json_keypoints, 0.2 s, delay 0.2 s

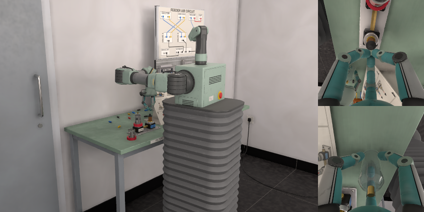R 330 -259 27, 0 0 -100, -86 50 0, 32, tips 0 -23 147, 21 12 146, -21 12 146. L 435 -75 143, 0 1 -100, 86 50 0, 3, tips 0 11 145, 8 -5 144, -8 -4 144. Base. Camera -776 1481 632, 57 -79 -23, -81 -59 0
{"right": {"points": [329.9, -259.4, 147.3, 352.2, -272.4, 27.2, 307.3, -246.3, 27.3], "thumb": [0.0, -23.3, 146.6], "index": [21.1, 11.9, 146.5], "middle": [-21.1, 12.2, 146.1]}, "left": {"points": [435.3, -76.0, 262.6, 445.3, -69.4, 142.7, 425.1, -81.1, 142.6], "thumb": [0.0, 10.6, 144.6], "index": [8.3, -4.9, 144.1], "middle": [-7.6, -4.4, 144.0]}, "base": [0.0, 0.0, 0.000]}

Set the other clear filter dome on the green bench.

{"right": {"points": [329.1, -258.9, 140.7, 345.3, -268.3, 20.7, 313.2, -249.6, 20.6], "thumb": [0.0, -13.4, 142.6], "index": [9.7, 3.4, 140.7], "middle": [-10.7, 6.4, 141.6]}, "left": {"points": [434.7, -76.6, 253.4, 448.7, -68.6, 133.5, 421.5, -84.4, 133.4], "thumb": [0.0, 14.0, 146.7], "index": [11.5, -6.7, 146.3], "middle": [-11.9, -7.2, 146.3]}, "base": [0.2, 0.0, 0.000]}
